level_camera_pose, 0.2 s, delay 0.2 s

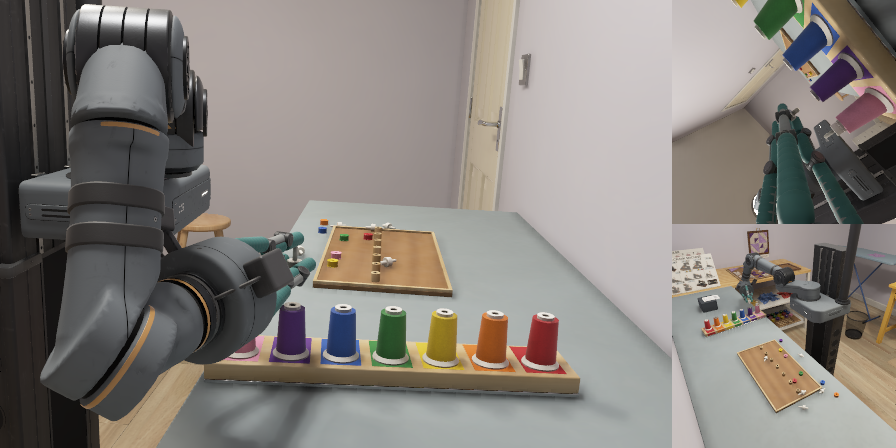R -39 192 681, 36 2 93, -1 100 -1, 21. Base. Camera 335, 1 22 98, 100 -5 0
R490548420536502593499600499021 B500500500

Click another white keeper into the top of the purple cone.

R490551419536501593500600499000
